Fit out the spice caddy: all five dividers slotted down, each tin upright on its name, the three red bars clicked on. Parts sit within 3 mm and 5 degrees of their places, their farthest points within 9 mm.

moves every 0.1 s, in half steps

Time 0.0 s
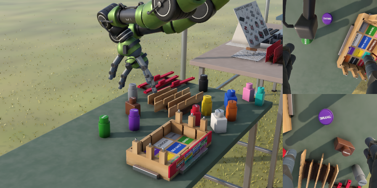C523 R494641619500600500407500537126t500425646i512574647m488574647e553554595 L488618588500600500593500462126t500575645i512426647m488426647e524540529

R502496496 L504498495
R502492496e492486502 L504492495e495486503
R502478496e492474502 L502478496e495474503
R502466496e492460502 L501464495e495460503
R503460498e492454502 L503460494e495454503
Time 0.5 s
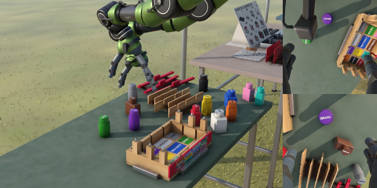C523 R494638619500600499407500537126t500425646i512574647m488574647e553552595 L487616588500600500593500462126t500575645i512426647m488426647e524537529

R505468497e492460502 L503470494e495460503
hold
hold
L502496496
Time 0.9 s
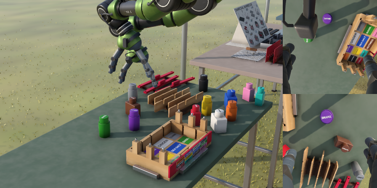C523 R494634619500600499407500537126t500425646i512574647m488574647e553548595 L488612588500600500593500462126t500575645i512426647m488426647e524533529

hold
hold
hold
B499496504
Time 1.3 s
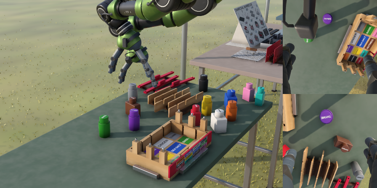C523 R494635619500600499407500537126t500425646i512574647m488574647e553548595 L487612588500600500593500462126t500575645i512426647m488426647e524533529

B495486516
B490471532
B486459546
B485453551
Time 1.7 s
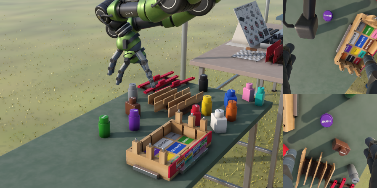C523 R492634616500600500404500529126t500425646i512574647m488574647e554549598 L488612584501600500596500471126t500575645i512426647m488426647e530533530

B485455549
B487462541
B492475528
B497490512
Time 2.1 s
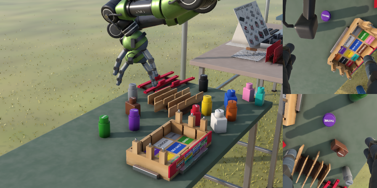C523 R493634617500600499402500517126t500425646i512574647m488574647e554548604 L493612585500600499598500482126t500575645i512426647m488426647e539533534

hold
hold
R504496495
hold
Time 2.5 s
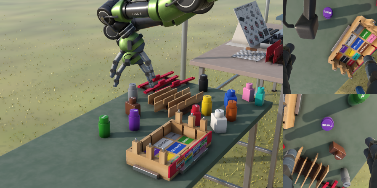C523 R490635614500600500401500517126t500425646i512574647m488574647e554548604 L490612581501600500599499483126t500575645i512426647m488426647e539533533

hold
hold
hold
hold
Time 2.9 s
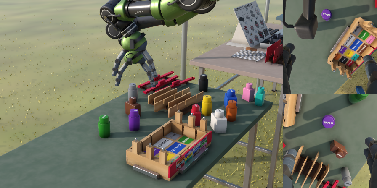C523 R492634616500600499401500517126t500425646i512574647m488574647e554548604 L492612584500600500598500483126t500575645i512426647m488426647e540533534

hold
hold
hold
R504496500t500501500i500499500m500499500 L505496497
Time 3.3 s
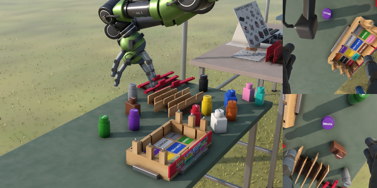C523 R491634615500600500401500517126t500425646i512574647m488574647e554548604 L491612583500600500599500483126t500575645i512426647m488426647e539533533

R503498501499496503500t500509500i500491500m500491500 L501498495
R498498501496490505500t500512500i500488500m500488500 L496500489499498503500
R495500503492480507500t500511500i500489500m500489500 L488500479
R495500507489472509500t500510499i500490499m500490499 L483500471497496502500
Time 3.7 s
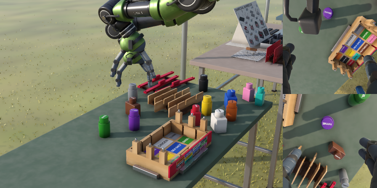C523 R490635615498600497401498512109t500436646i512562647m488562647e554548604 L490612582499600499599501483126t500575645i512426647m488426647e539533533

R499500510486460513500t500511500i500489500m500489500 L477500460495494503500
R504500514483452515500t500511500i500489500m500489500 L472500456493492504500
R508500518480446517500t500512500i500488500m500488500 L467498452493492504500
R511502519480444517500t500511500i500489500m500489500 L467496452493492504500
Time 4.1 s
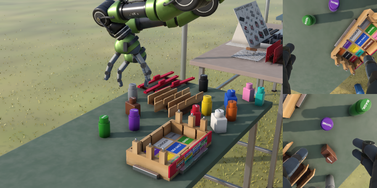C523 R490635618492599486401490486083t500449646i512549647m488549647e558551606 L485613575498600496599502487126t500575645i512426647m488426647e536532531

R516504519481442516500t500511500i500489500m500489500 L466494450493492504500
R518506519483442515500t500511500i500488500m500488500 L466492450496492505500
R523506519483440515500t500512500i500488500m500488500 L466490450496492505500
R528506521486440515500t500512500i500488500m500488500 L464488451496490505500
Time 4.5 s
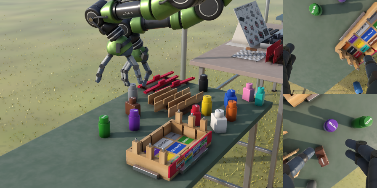C523 R492636621491595471413478455055t500463646i512536647m488536647e563555607 L478612567496600493600504492126t500575645i512426647m488426647e533530528

R534508522488438514500t500512500i500488500m500488500 L464486451498490504500
R539508523488438514500t500513500i500487500m500487500 L464482454498490504500
R543510526489436513500t500513500i500487500m500487500 L465480456500490504500
R547512528492436514500t500504499i500497499m500497499 L464478458500490504500
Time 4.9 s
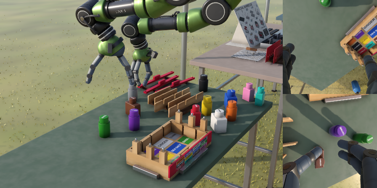C523 R497638625494592462434468432030t500476646i512523647m488523647e570560608 L472610561494599491600505497126t500575645i512426647m488426647e529527524

R549514532494434513500t500511496i500491497m500491497 L464476458500490504500
R552516534496434514500t500503499i500497499m500497499 L463472461502492503500
R555516538500432512500t500510497i500492498m500492498 L463468461503492505500
R556516539503432512500t500514495i500489497m500489497 L464466466505490504500
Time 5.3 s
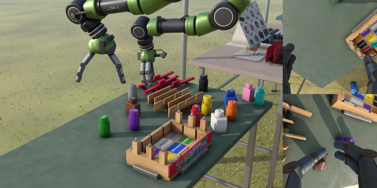C523 R507641632504591458473461412012t500486644i512515645m488515645e579565608 L463606554492599491600508504126t500575645i512426647m488426647e525524521

R556516544505432513500t500498501i500501501m500501501 L465464467506490506500
R558518547508432514500t500502500i500498500m500498500 L462460471507490505500
R557518550512432512500t500491504i500506503m500506503 L466460474507492505500
R556516553516432511500 L465458476509492507500
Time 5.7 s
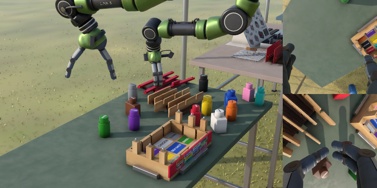C523 R515644639512592464509463408005t500490643i512511645m488511645e589569607 L457601549490599494599510509126t500575645i512426647m488426647e522522517

R554514556520434511500 L466456478510492506500
R552512557525434511500 L467454480510492506500
R549506559529438511500 L469452483510492506500
R545502557532440511500 L472456484510494506500
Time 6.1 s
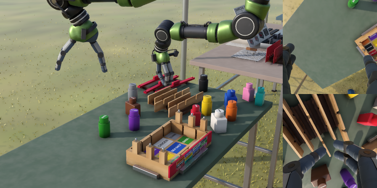C523 R525647651517597484551478417014t500484645i512515647m488515647e600572604 L449593546487599500598513515126t500575645i512426647m488426647e520520514

R538498549529450511500 L477460488510494506500
R530496540526460508500 L482466490509496504500
R522494529519472505500 L489476493
R514496520514482504500 L493484495504498502500
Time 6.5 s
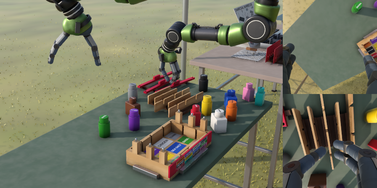C523 R531647659513599504572493431014t500484645i512515647m488515647e608574600 L445587545485599505597514519126t500575645i512426647m488426647e519519511

R506496510 L499490498
hold
hold
hold
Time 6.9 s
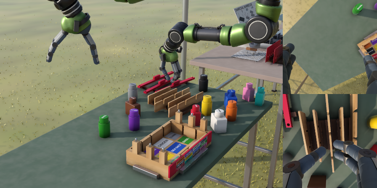C523 R531646661512599508575496434014t500484645i512515647m488515647e610574599 L444586545484599505597515519126t500575645i512426647m488426647e519519511

hold
hold
R503498498
hold
R505496497
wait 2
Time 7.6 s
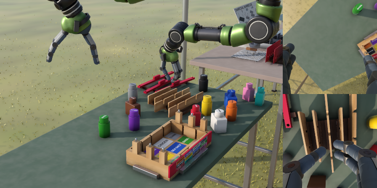C523 R531646661512599508574496433014t500484645i512515647m488515647e610575599 L444586545484599505597515519126t500575645i512426647m488426647e519519511

R501498497
hold
R501500497
R502514496
R504534495
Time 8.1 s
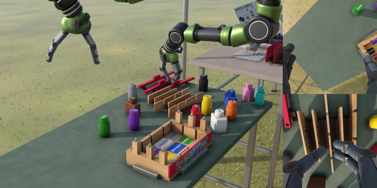C523 R531648660512599507574496433014t500484645i512515647m488515647e610575599 L444586545484599505597515519126t500575645i512426647m488426647e519519511

R504560495503500501500
R504580495
R502584496
R502576496
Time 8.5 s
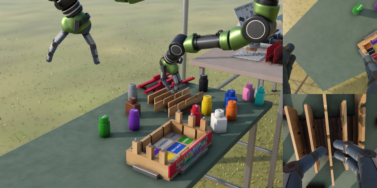C523 R532661660512599508574496433014t500484645i512515647m488515647e608574600 L444586545484599505597515519126t500575645i512426647m488426647e519519511

R501556497
R502538496
R502518499
R502506499
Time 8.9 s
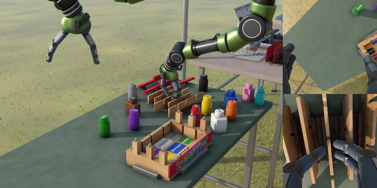C523 R532667660512599509574497433014t500484645i512515647m488515647e605574602 L444586545484599505597515519126t500575645i512426647m488426647e519519511

hold
hold
Rt500503500i500496500m500496500
Rt500504500i500495500m500495500
Rt500504500i500494500m500494500
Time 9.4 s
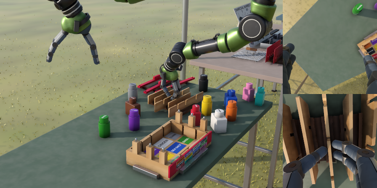C523 R532668660512599509574497433008t500487645i512512647m488512647e605574602 L444586545484599505597515519126t500575645i512426647m488426647e519519511

Rt500504501i500494500m500494500
Rt500504501i500494500m500494500
Rt500501499i500499499m500499499
Rt500508496i500494497m500494497
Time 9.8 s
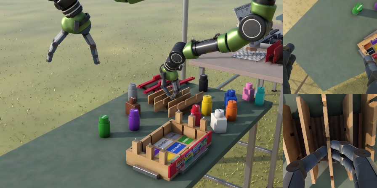C523 R532667660512599509574497433003t500488646i512509647m488509647e605574602 L444586545484599505597515519126t500575645i512426647m488426647e519519511

Rt500516491i500488494m500488494
R502496499t500521488i500483492m500483492
R502482499i500483492
R501462497501502502500t500519490m500483492
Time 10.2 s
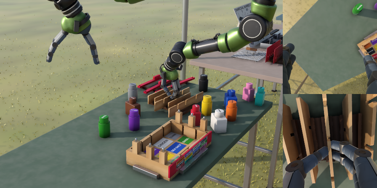C523 R532666660512599509574497433000t500491644i512508646m488508646e605574602 L444586545484599505597515519126t500575645i512426647m488426647e519519511

R499432491502516503500
R499406482504534507500
R495392459503556510500
R491392438504570511500
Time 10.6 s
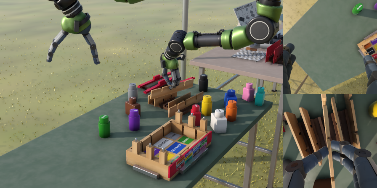C523 R531653657510599508562500422000t500491644i512508647m488508646e610575598 L444586545484599505597515519126t500575645i512426647m488426647e519519511

R486406418501578513500
R485422407500580516500
R483438403497580518500
R485450402492578518500
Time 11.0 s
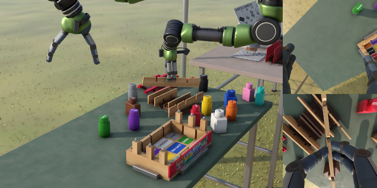C523 R528638640502600504514504401000t500491644i512508647m488508646e612575595 L444586545484599505597515519126t500575645i512426647m488426647e519519511

R486462404489578520500
R487468406486578520500
R488474408483578522500
R489478409480576521500
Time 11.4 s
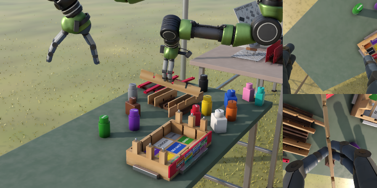C523 R525632624489599498468495405000t500491644i512508647m488508646e612575594 L444586545484599505597515519126t500575645i512426647m488426647e519519511

R490482411476574523500
R492486415475572524500
R494488415470572524500
R497490416468570524500
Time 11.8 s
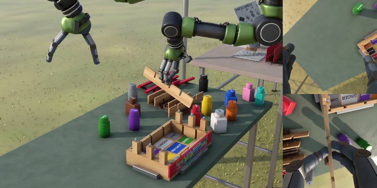C523 R523630609472596492434475430000t500491644i512508647m488508646e613575593 L444586545484599505597515519126t500575645i512426647m488426647e519519511

R497492416464570521500
R497494416461568521500
R499496415458568515500
R502496413455568510500
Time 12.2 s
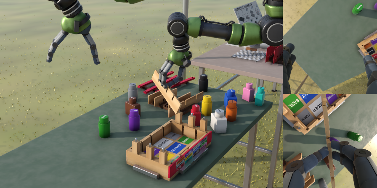C523 R522629596458590486418456464000t500491644i512508647m488508646e618575593 L444586545484599505597515519126t500575645i512426647m488426647e519519511

R503496410454568501500i500482491
R506498408457568493500
R507500405461568481500
R510502402466566474500 L503498498
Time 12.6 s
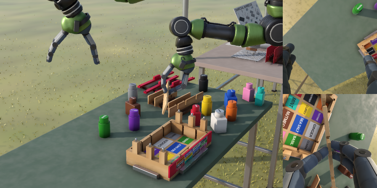C523 R523628579455588483411457517000t500491644i512508646m488508646e620575593 L444586545484599505597515519126t500575645i512426647m488426647e519519511

R509508400474564464500
R512518402484562456500
R509534416495556452500
R508548435502548452500
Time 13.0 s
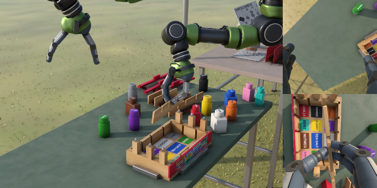C523 R525633563473596490416482551000t500491644i512508646m488508646e612575592 L444586545484599505597515519126t500575645i512426647m488426647e518519511

R505554458505530465500
R504552479
R503536494
R503518501
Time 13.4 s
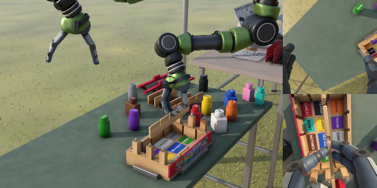C523 R526641560484599494419491559000t500491644i512508646m488508646e605574590 L444586545484599505597515519126t500575645i512426647m488426647e518519511

hold
R503500501
hold
hold
hold
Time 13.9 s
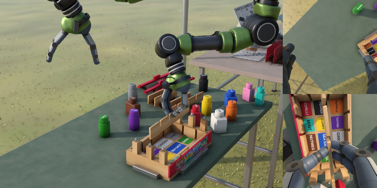C523 R526641560484599494419491558000t500491644i512508646m488508646e605574590 L444586545484599505597515519126t500575645i512426647m488426647e518519511

R491508505498502501500t500518491m500483491
R483518510497502502500
R479530512
R484542512
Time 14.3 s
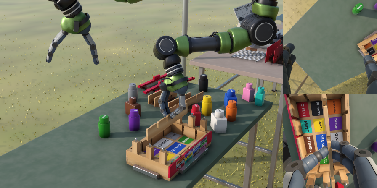C523 R523644561484598492420491559000t500491644i512508646m488508646e603574590 L444586545484599505597515519126t500575645i512426647m488426647e518519511

R492550507499500503500
R498552504498500504500
R504540502
R504526502495500503500
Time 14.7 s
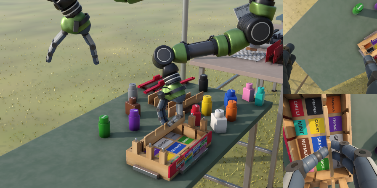C523 R522652562483598492420491559000t500491644i512508646m488508646e601573590 L444586545484599505597515519126t500575645i512426647m488426647e518519511

R504514502495500503500
R503512501
R503510501
R503510501499500503500
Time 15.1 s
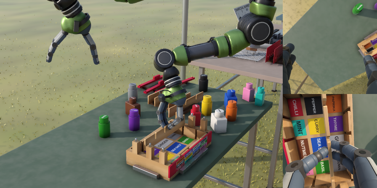C523 R522656562481598489420491560000t500491644i512508646m488508646e601573590 L444586545484599505597515519126t500575645i512426647m488426647e518519511

hold
R503504498
R504502500500500500500
R505504501502500499500
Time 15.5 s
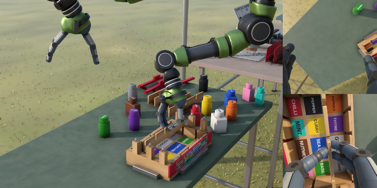C523 R522657562480597489420491560000t500491644i512508646m488508646e601573590 L444586545484599505597515519126t500575645i512426647m488426647e518519511

R504504502503500498500
R501504502503500498500
R503506501504500495500
R503508498
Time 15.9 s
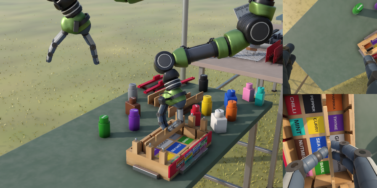C523 R522658563482598491420491559000t500491644i512508646m488508646e600573590 L444586545484599505597515519126t500575645i512426647m488426647e518519511

R503508498503500498500
R503506501
R503504501
hold
